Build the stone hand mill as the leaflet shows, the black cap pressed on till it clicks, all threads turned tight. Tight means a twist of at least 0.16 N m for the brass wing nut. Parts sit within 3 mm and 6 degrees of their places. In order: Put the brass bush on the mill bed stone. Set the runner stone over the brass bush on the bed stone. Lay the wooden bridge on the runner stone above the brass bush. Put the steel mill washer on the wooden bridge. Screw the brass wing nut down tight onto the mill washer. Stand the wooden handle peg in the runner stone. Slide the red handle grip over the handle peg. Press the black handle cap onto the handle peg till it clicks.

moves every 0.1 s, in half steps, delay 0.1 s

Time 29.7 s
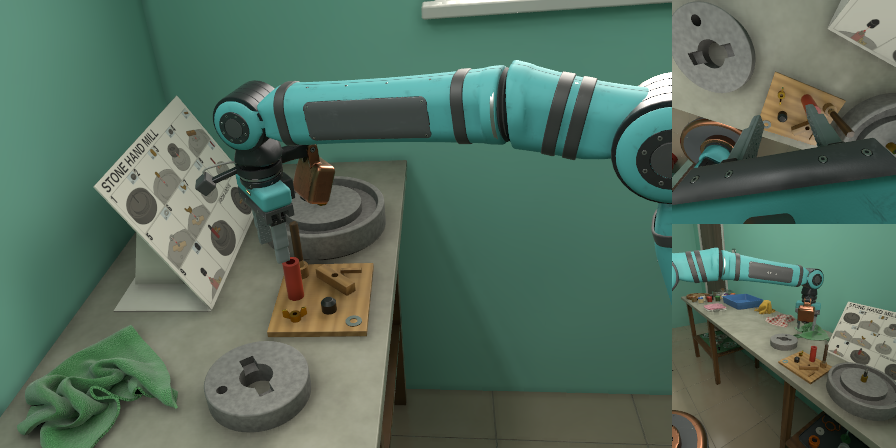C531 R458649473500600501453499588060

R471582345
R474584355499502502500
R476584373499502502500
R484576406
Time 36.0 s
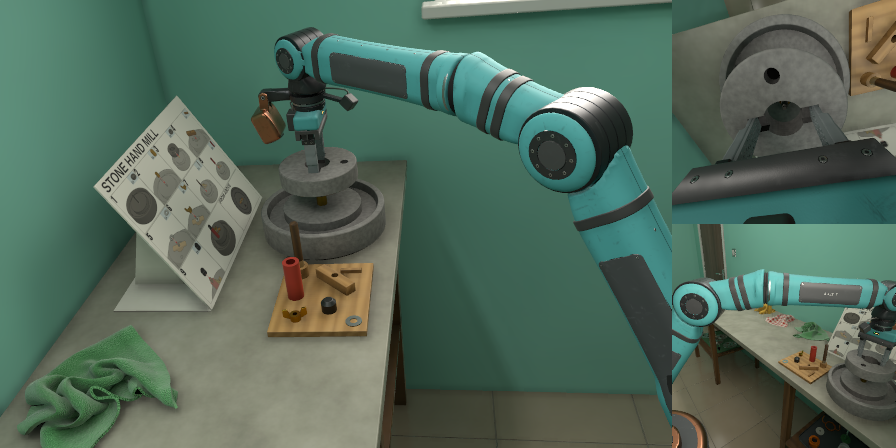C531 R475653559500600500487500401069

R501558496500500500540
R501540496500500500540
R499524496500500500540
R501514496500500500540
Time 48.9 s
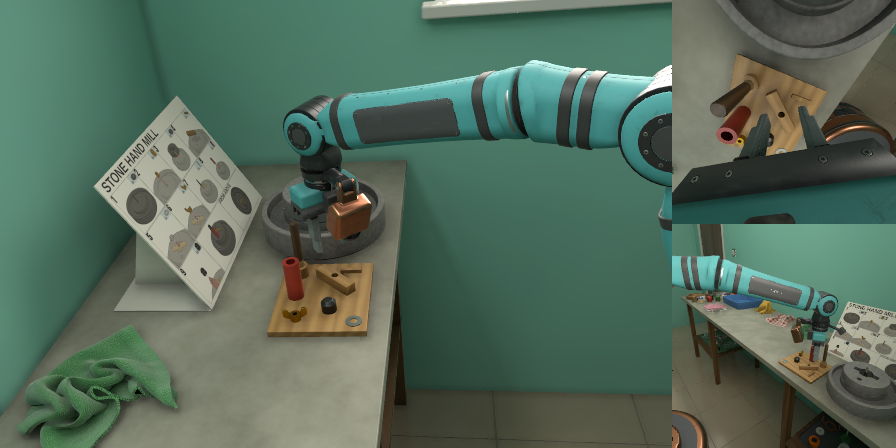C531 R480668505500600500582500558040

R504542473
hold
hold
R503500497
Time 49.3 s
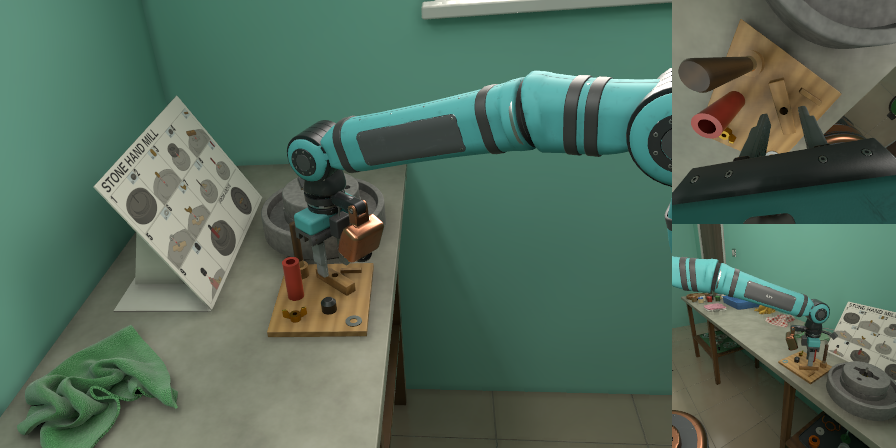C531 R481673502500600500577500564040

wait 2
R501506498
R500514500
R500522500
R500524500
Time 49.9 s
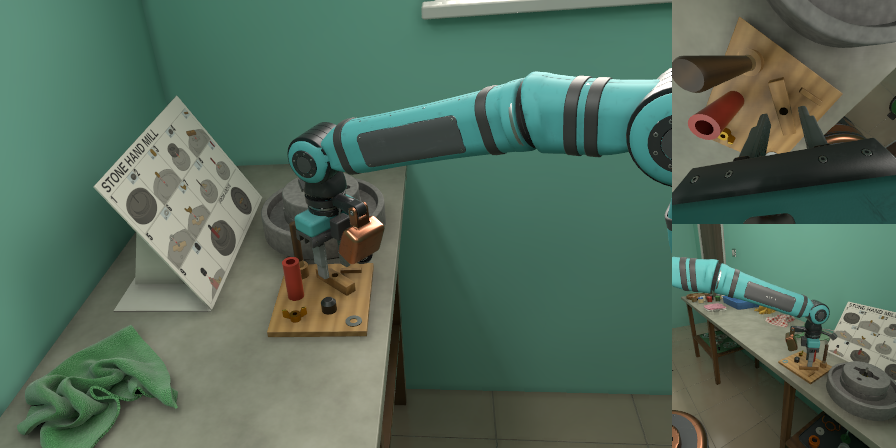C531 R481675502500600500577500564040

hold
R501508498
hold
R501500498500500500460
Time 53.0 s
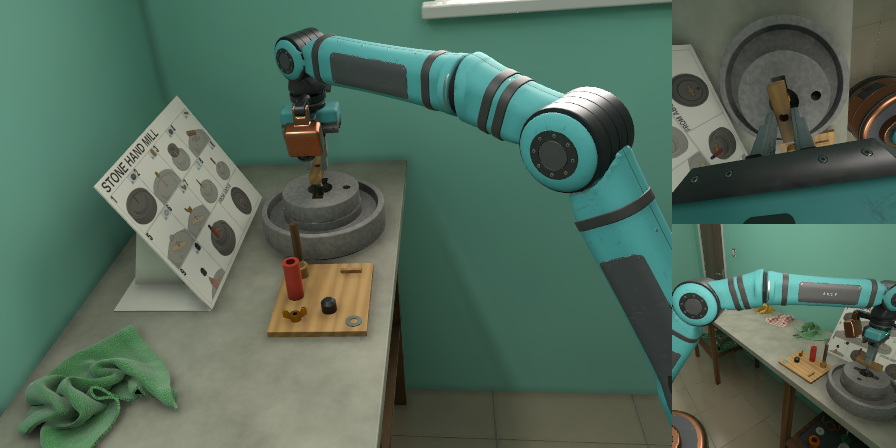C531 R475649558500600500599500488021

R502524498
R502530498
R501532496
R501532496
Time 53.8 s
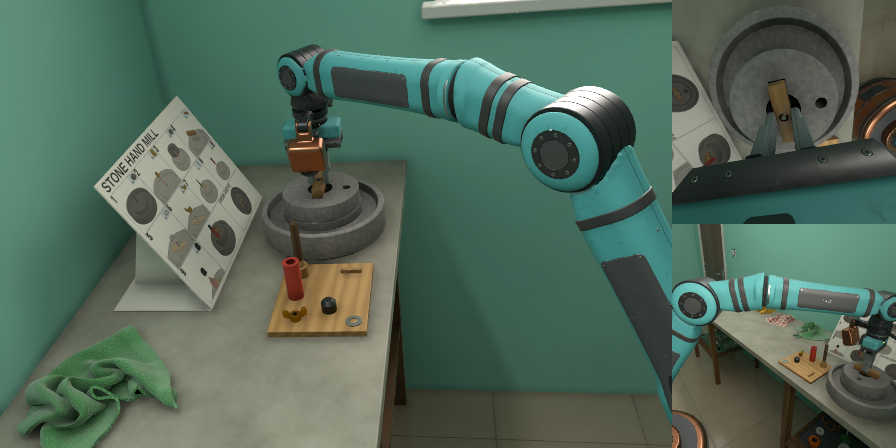C531 R475657558500600500599500489021

R500500498500506500500
R500502498500496500500
R502506498
R502512498500498500500
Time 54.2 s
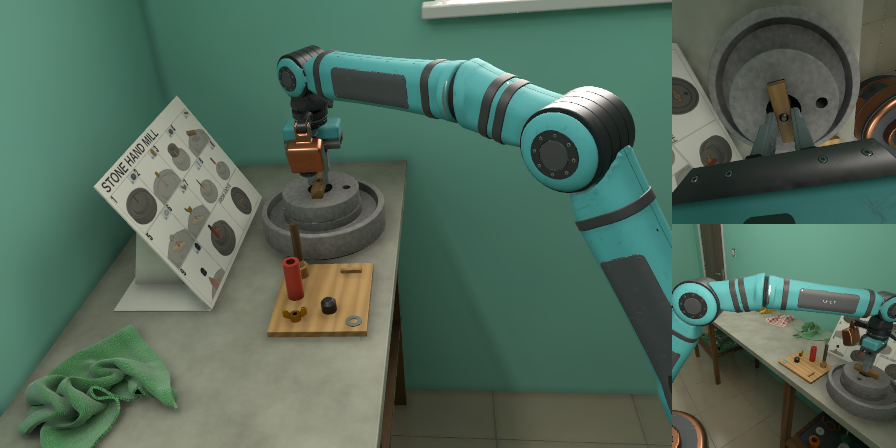C531 R475658558500600500599500488021

R502514498
R502514498
R502510498
hold
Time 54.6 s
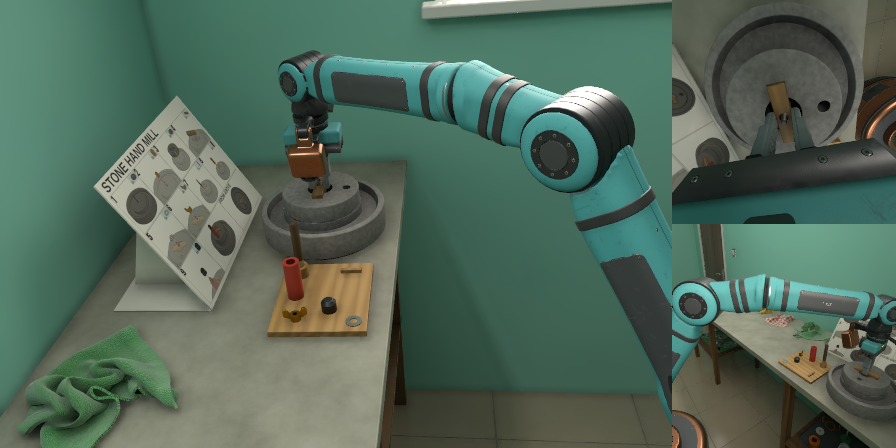C531 R475661558500600500599500488021

hold
hold
R500500498500500500510
R500500498500500500506
hold
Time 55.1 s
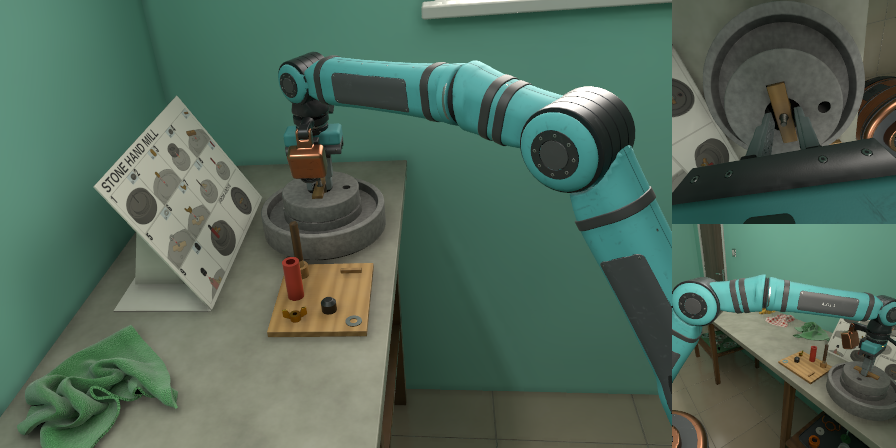C531 R475661558500600500599500488029

hold
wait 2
R503476494
R502456488
R508434465500496500500
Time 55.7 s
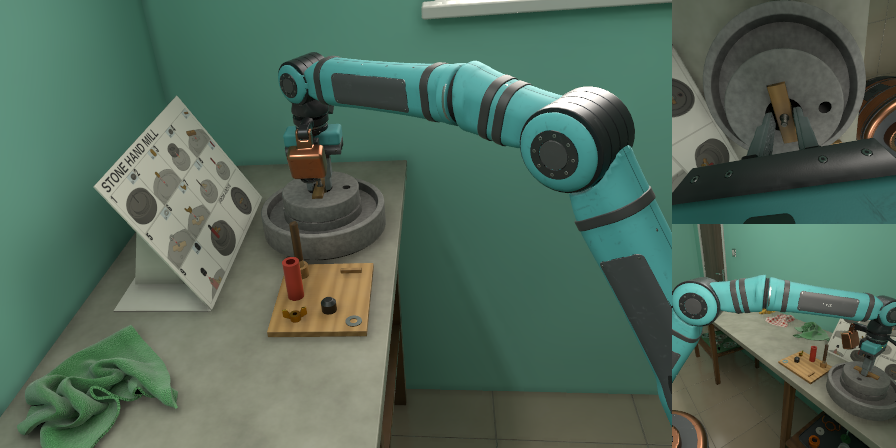C531 R475660558500600500599500488027

R510428434500490500517
R517440393500482500500
R523458359500474500500
R527484337500468500500
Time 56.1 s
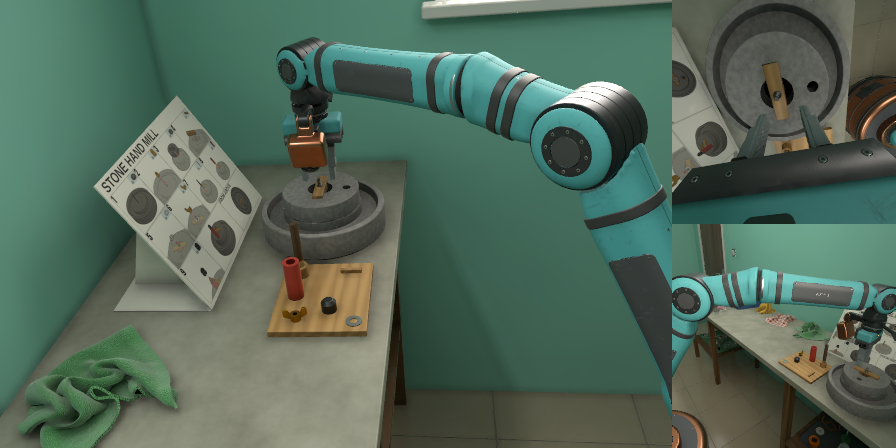C531 R476650548500600500600500493044

R528502329500464500500
R528518326500460500500
R528528327500458500500
R527538328500458500500
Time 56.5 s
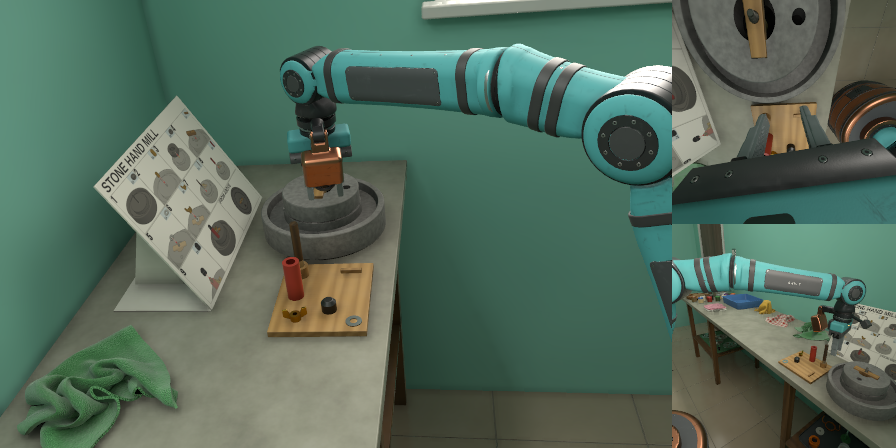C531 R480651522500600500599500513044

R527546330500458500500
R529554332498460500500
R527560335498464499500
R526568348498470499500
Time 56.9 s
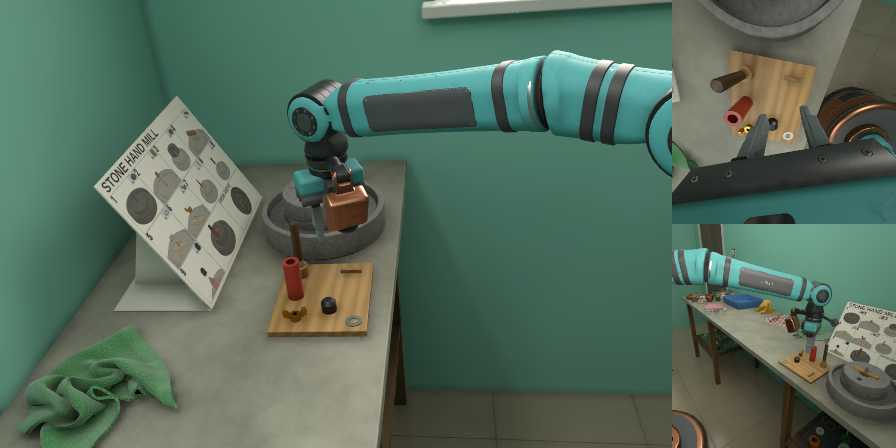C531 R484658496500600501594500535044

R522572367498476499500
R519568403
R512558439
R506538470499496502500
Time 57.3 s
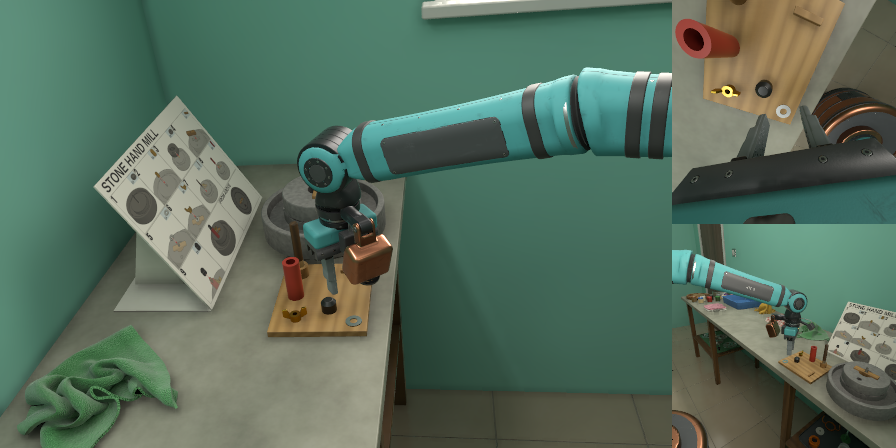C531 R487670477501600500589499546044

hold
hold
hold
hold
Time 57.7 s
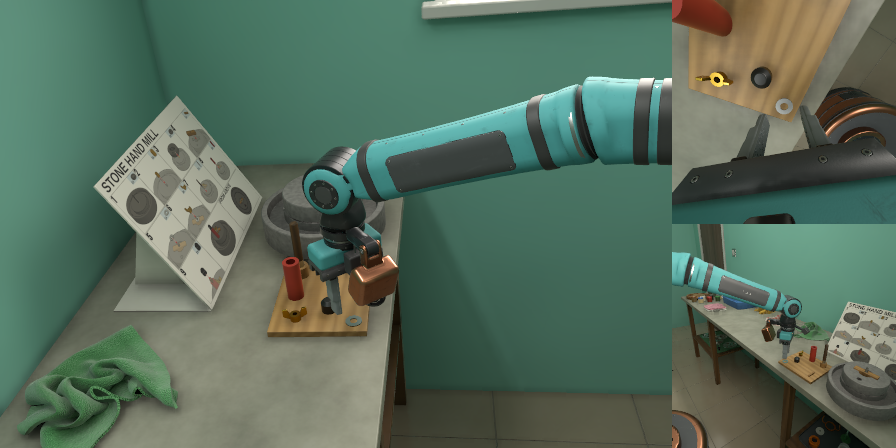C531 R488673474500600500588500547044

R501498498
hold
R501508498
R503524499
R503538499
R503546499
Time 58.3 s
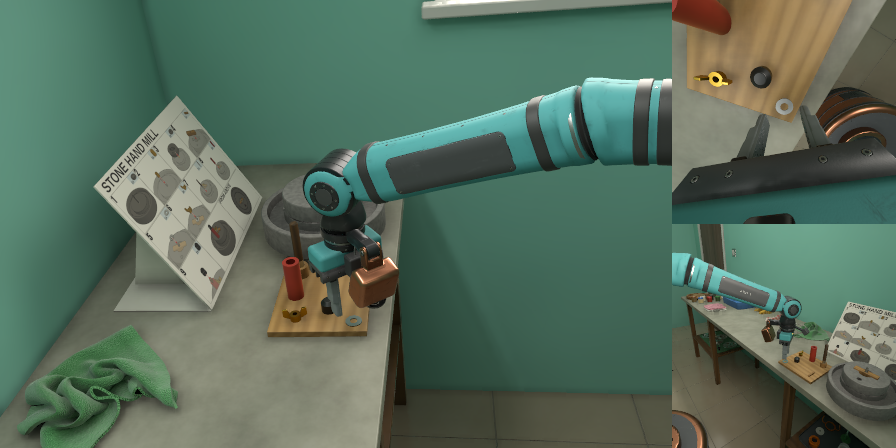C531 R488675474500600500588500547044

R501540498
hold
hold
hold
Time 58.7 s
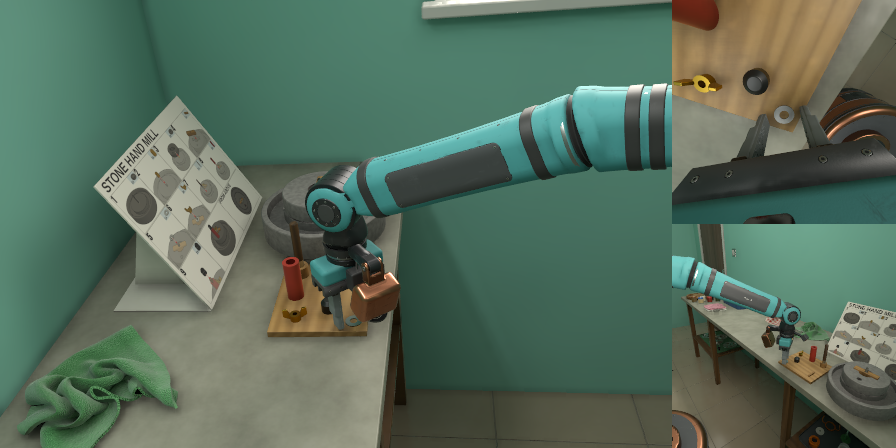C531 R488682474500600500588500547044

R503498499500500500460
R503498499500500500460
R503498499500500500464
hold
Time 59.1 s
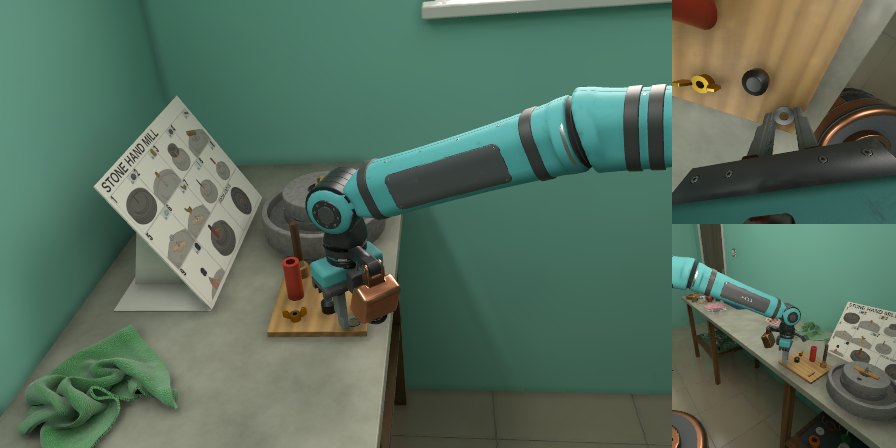C531 R488682474500600500588500547025

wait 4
R502498501
hold
hold
R500480504
R499458515500504500500
R494430545500520500500
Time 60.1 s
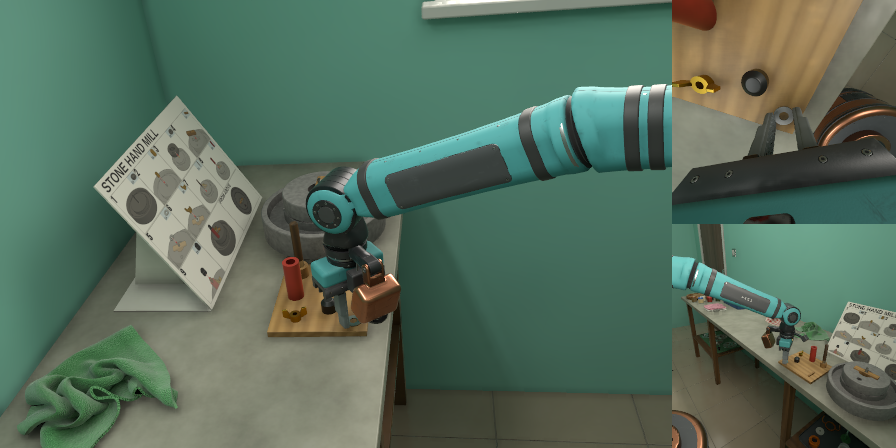C531 R488681474500600500588500547025

R489412578500542500500
R483408610500566500500
R480414633500586500500
R480422647500602500500
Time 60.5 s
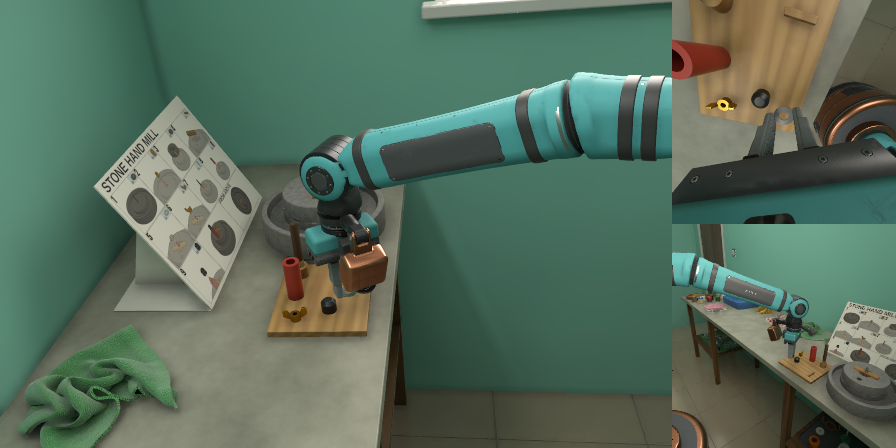C531 R486668486500600499597500526025

R479428655502614500500
R477436659502620500500
R477442661502624500500
R477448661502624499500
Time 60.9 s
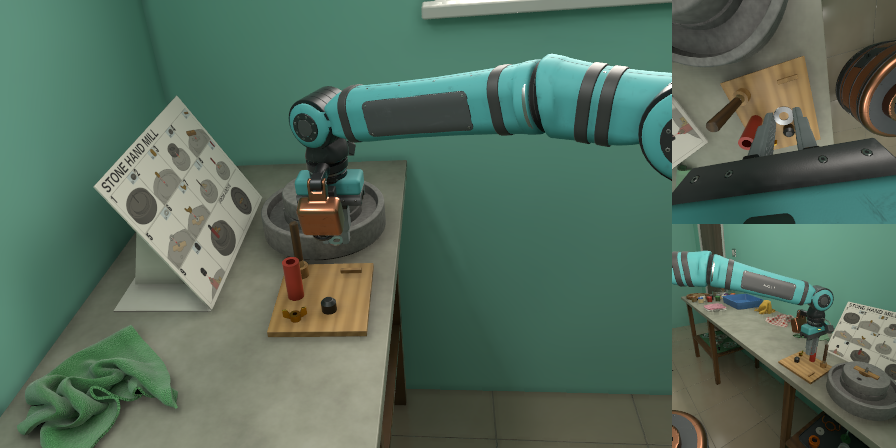C531 R482657510500600499594500466025

R478454664502622499500
R477460665502614499500
R476470663503604500500
R477482654503584500500
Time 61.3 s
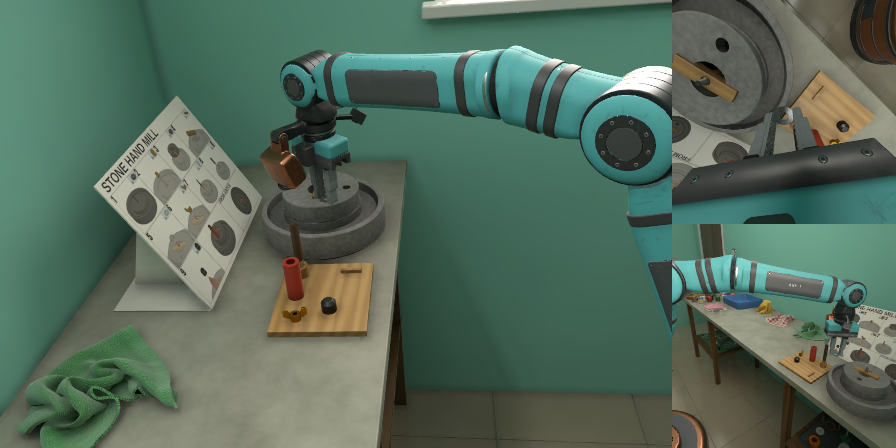C531 R478650536500600499555499417025

R480496636502564501500
R485512598502540501500
R491524560
R497522528
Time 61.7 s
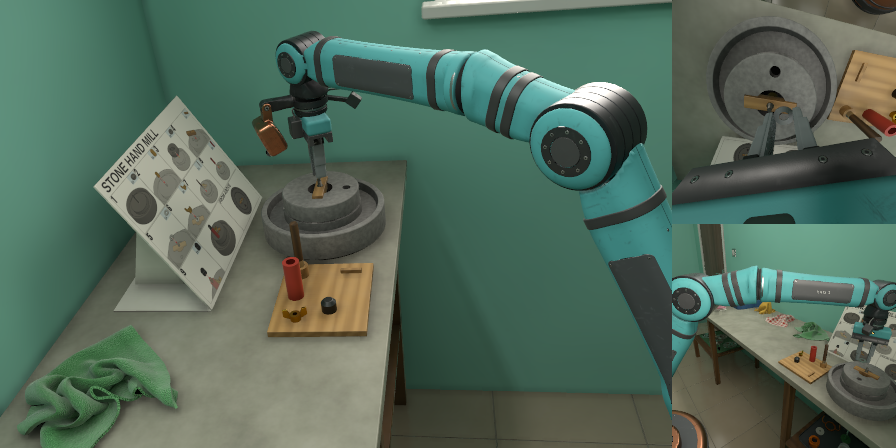C531 R475651556500600499524499403025

hold
hold
R500500500
hold
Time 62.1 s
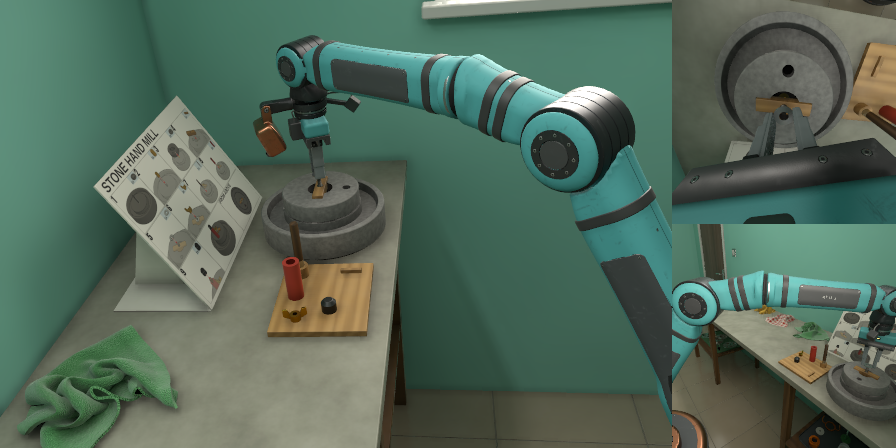C531 R475653558500600500522500402025

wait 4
R501496496
hold
hold
R501502496
R501510496
R501518496
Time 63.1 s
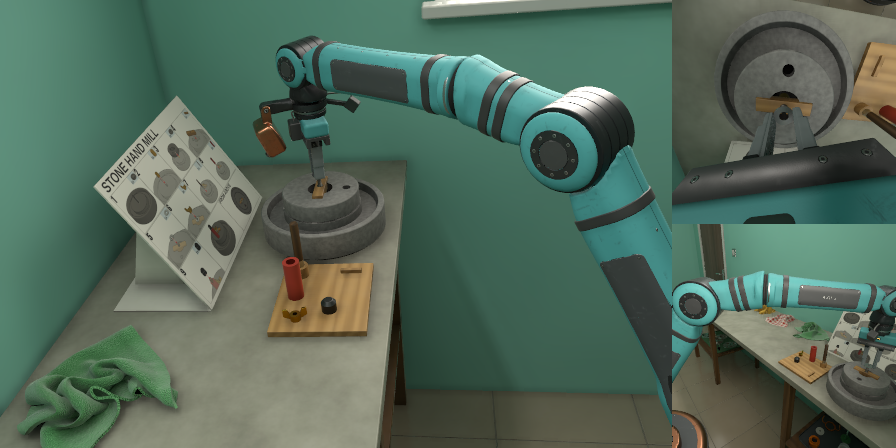C531 R475653558500600500522500402025

R500522498
R500524498
R502524498
R502518498
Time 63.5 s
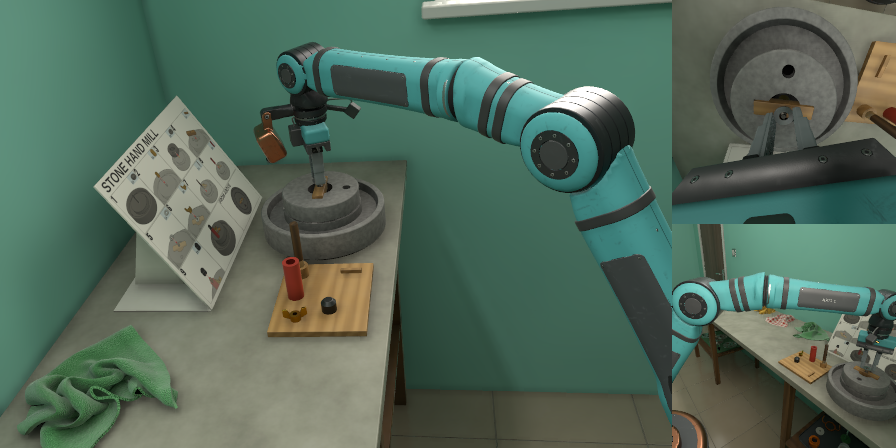C531 R475657558500600500522500402025

hold
hold
hold
R501498496
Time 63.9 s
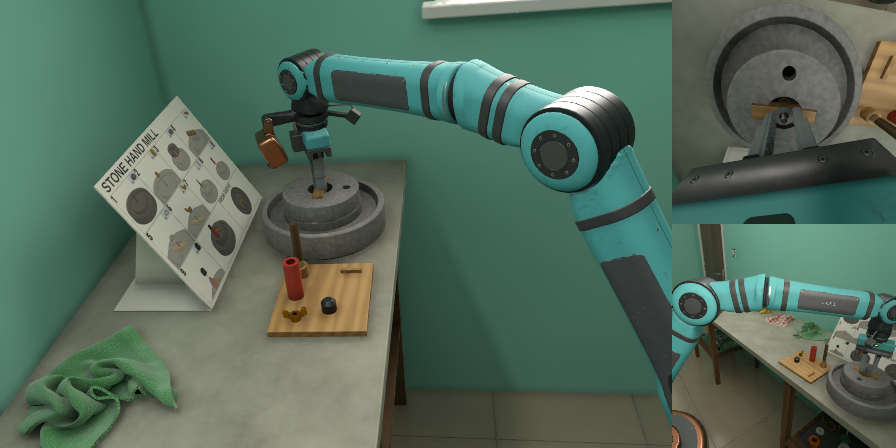C531 R475659558500600500522500402025

hold
R501498496500500500512
hold
hold
R500496498
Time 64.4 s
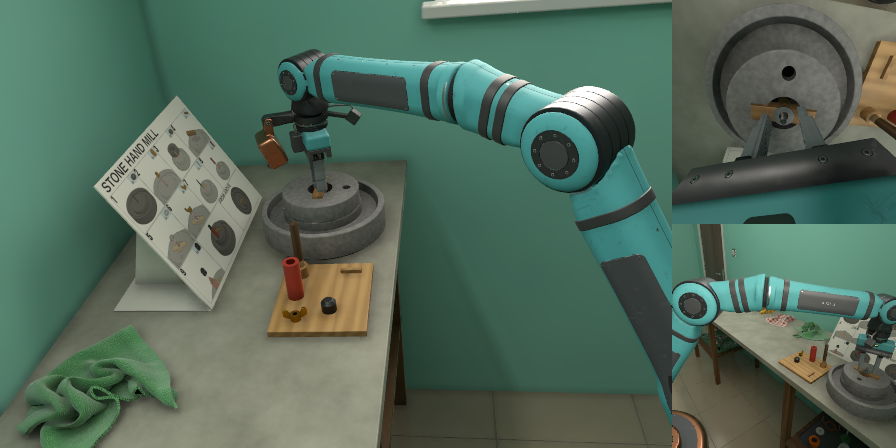C531 R475659558500600500522500402037

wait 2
R501476496
R500452492
R498422475
R496404454500502500500
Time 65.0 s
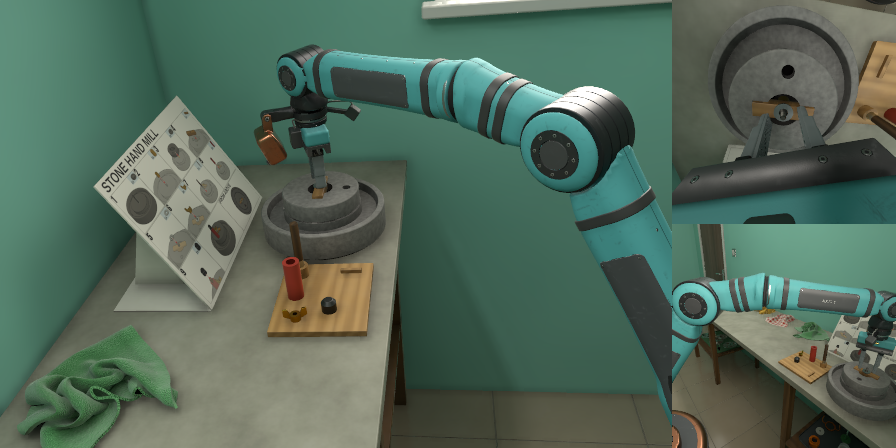C531 R475654557500600500522500402037

R489402422500504500500
R485410392500506500500
R481432363500506500500
R480454344500506500500
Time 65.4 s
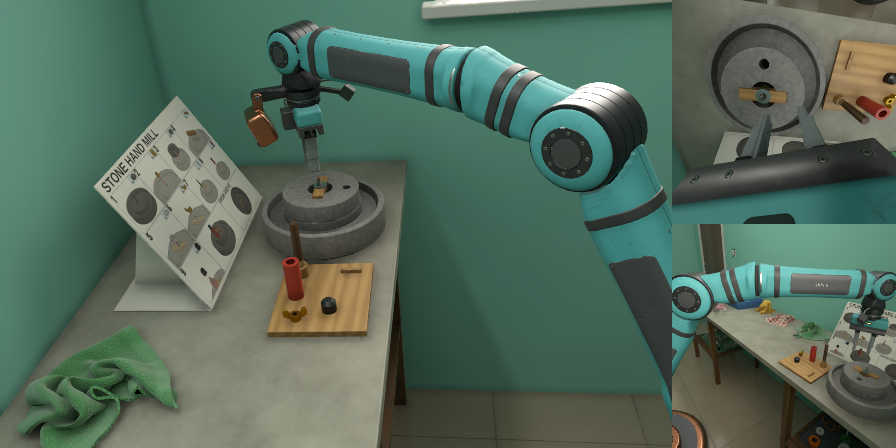C531 R472641544500600500520500402037

R476478334500508500500
R476498330500508500500
R476518331500508500500
R478534332500508500500
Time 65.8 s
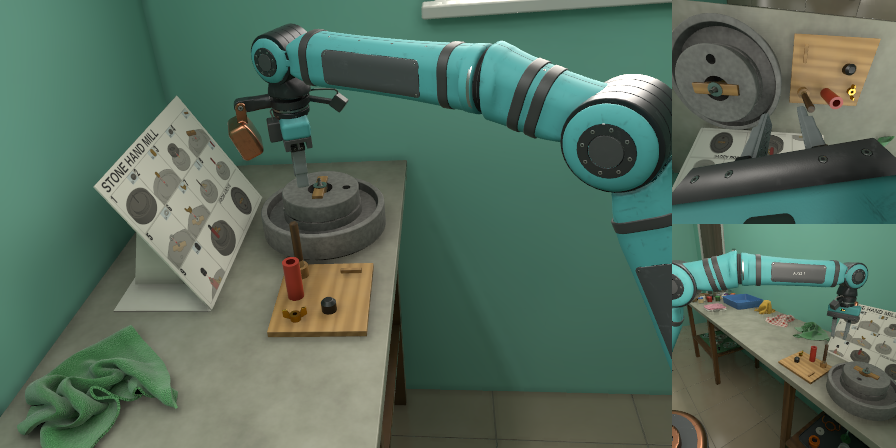C531 R468639518500600500516500401037

R479552337500508500500
R481568343498508500500
R481586356498508502500
R482600371498508502500
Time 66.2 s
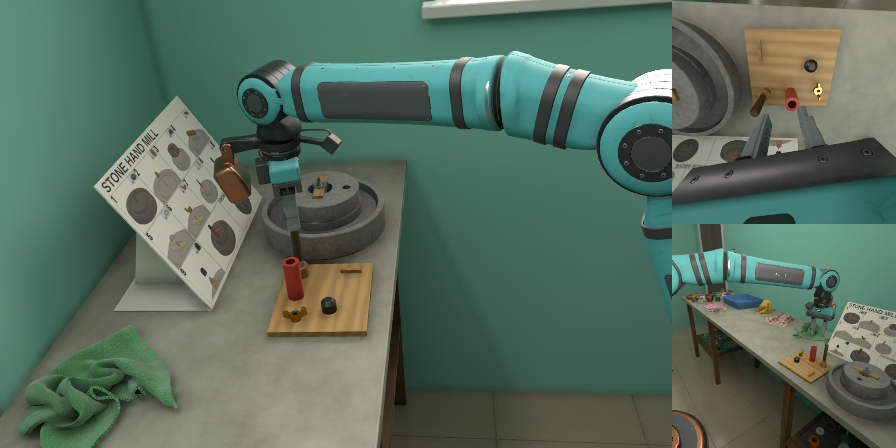C531 R465649494501600500511500401037

R486612396
R490614423500504500500
R496600453
R498578476500502500500
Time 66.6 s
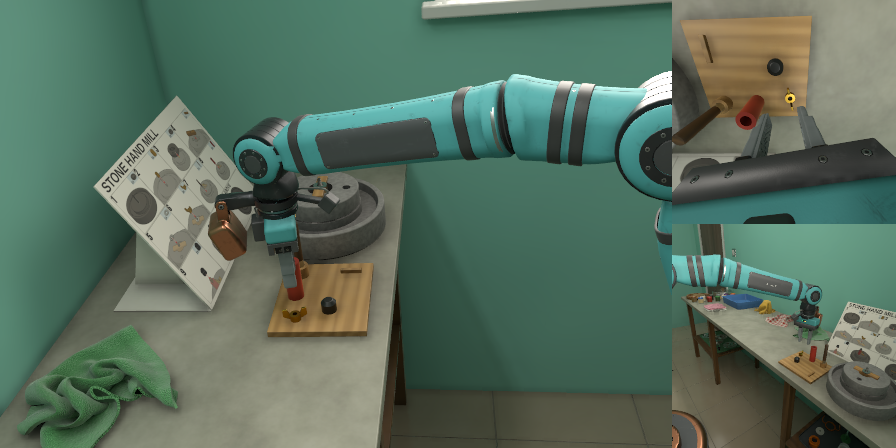C531 R463666480501600500509500400037

R501548490
hold
hold
R502500498
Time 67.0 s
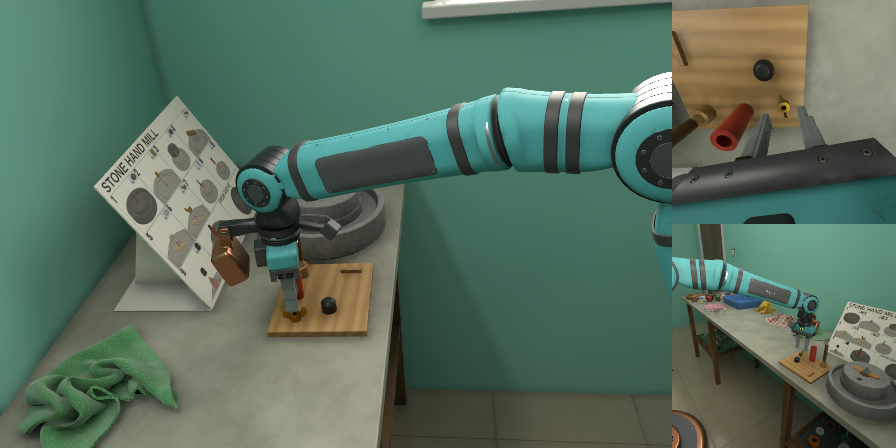C531 R463673479501600500508500400037

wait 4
R502498500
hold
hold
R502508500
R502518500
R502530500
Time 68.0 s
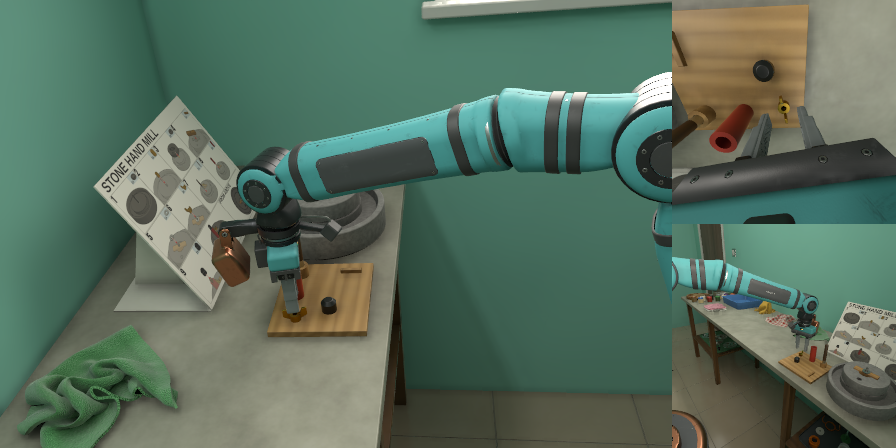C531 R463673479500600500508500400037

R502538500
R502536500
R502530500
R502518500
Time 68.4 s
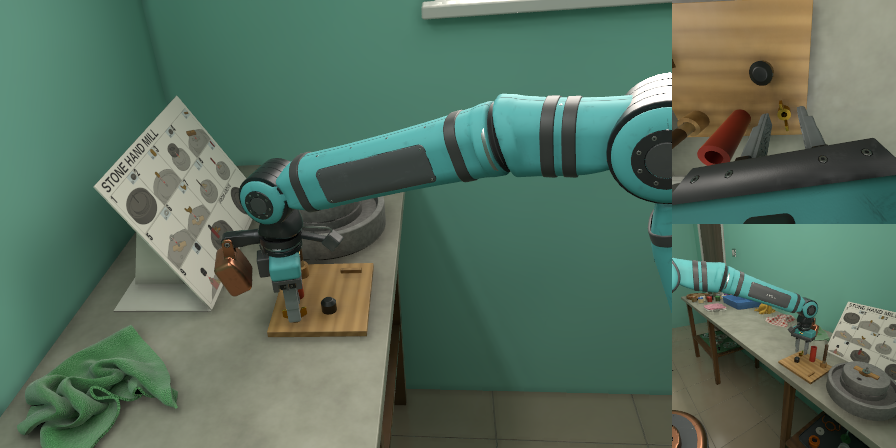C531 R463679479501600500508500400037

R502510498
hold
R502500498500500500463
hold
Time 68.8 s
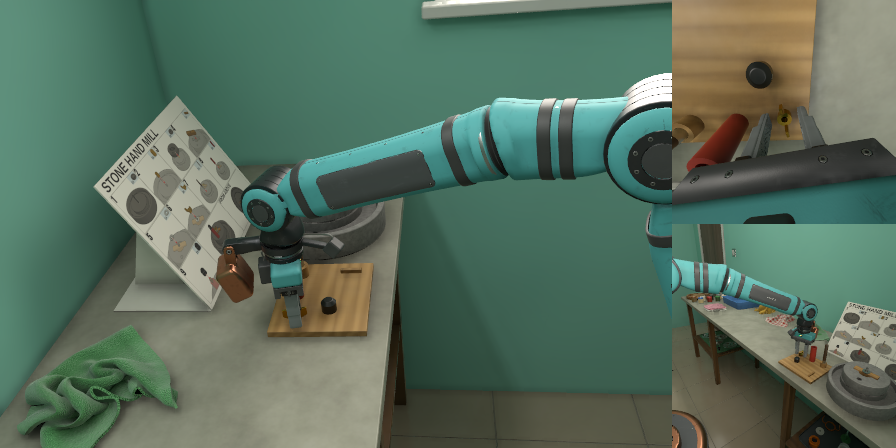C531 R463681479500600500508500400034

hold
hold
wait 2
R502476500
R502452502
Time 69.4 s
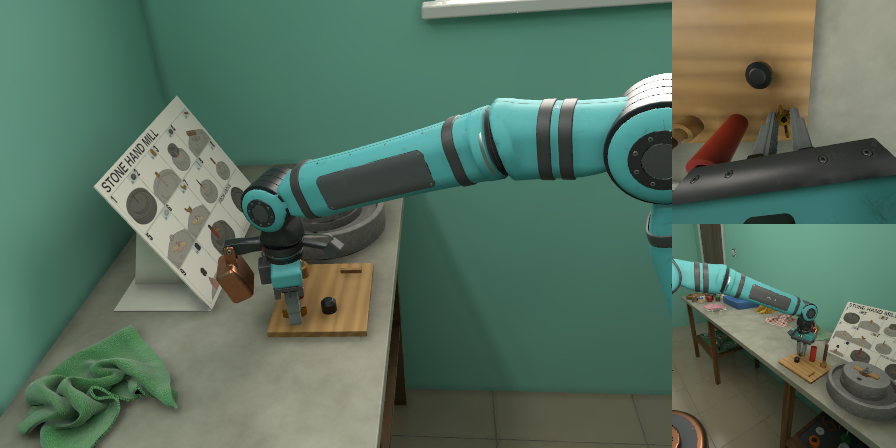C531 R463681479501600500508500400018

R503412508
R504380518
R507358535
R509354555
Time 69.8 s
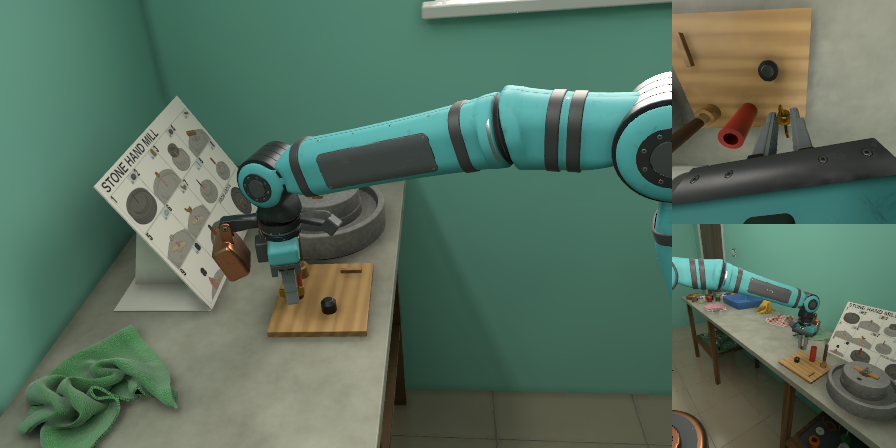C531 R463665481500600500508500400018

R513362581
R517374604
R522396626500500500500
R524416643
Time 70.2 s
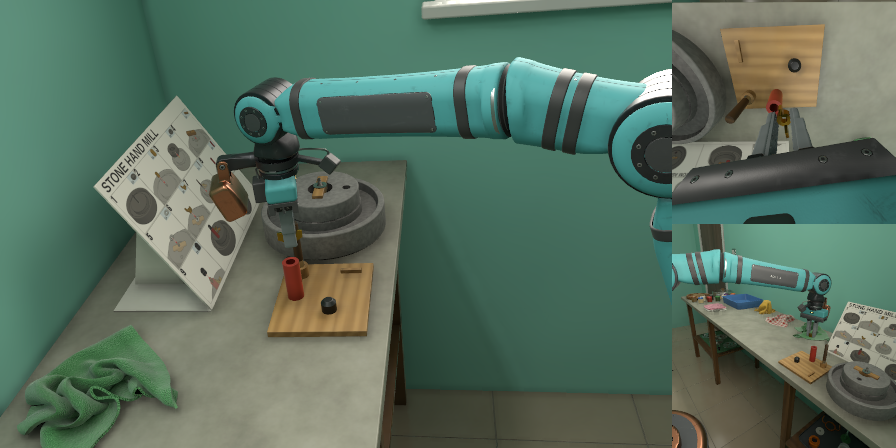C531 R465646496500600500508500400018

R527442657
R526464665
R528484667
R528500669
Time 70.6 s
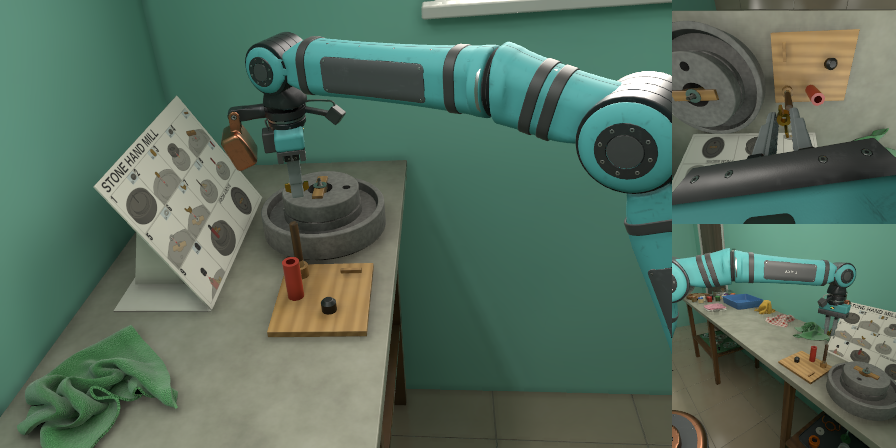C531 R469638520500600499508499400018

R528518667
R527532663
R524548648
R522556628
